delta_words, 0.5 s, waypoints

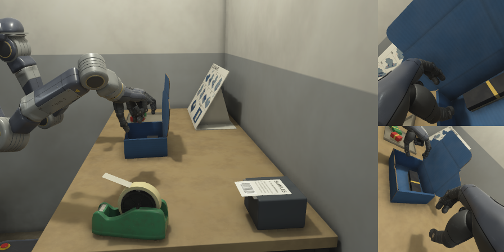R -173 256 950, 12 97 23, 43 -26 86, 40, tips 15 19 125, 24 74 125, 6 74 126, -10 40 66, -21 39 59. L -178 305 1266, 37 93 5, -92 38 -13, 53, tips 15 -13 125, 24 -81 125, 7 -81 125, -10 -40 66, -21 -39 60. Base. Camera 422, 0 27 96, 100 1 0

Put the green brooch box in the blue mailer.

R right 0 tipaway 0t500500500i500500500m500500500r500500500l500500499 L left 47 down 2 away 187 tipaway 4 cw 27 tipleft 9 close 1t500499500i500499500m500500499r500500499l500500500 B500500500
